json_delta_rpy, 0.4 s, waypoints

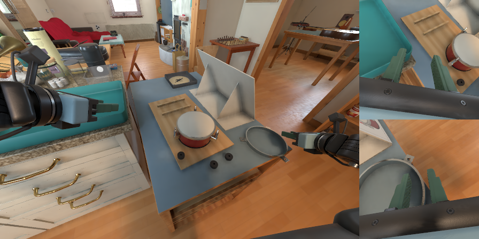R 484 -516 55, 78 -10 -62, -14 -99 -2, 28. L 517 158 249, 73 -36 -58, -44 -90 0, 43. Base. Head -8 44. Camera 220 -11 455, 72 -9 -69, -13 -99 0

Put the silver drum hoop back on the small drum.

{"right": {"position": {"x": 3.6, "y": -1.3, "z": -34.5}, "rotation": {"roll": -0.6, "pitch": -0.5, "yaw": 1.1}}, "left": {"position": {"x": 0.1, "y": 0.0, "z": -0.1}, "rotation": {"roll": 0.0, "pitch": 0.1, "yaw": 0.2}}, "base": {"forward": 0.0, "left": -0.3, "turn_left": 0.0}}
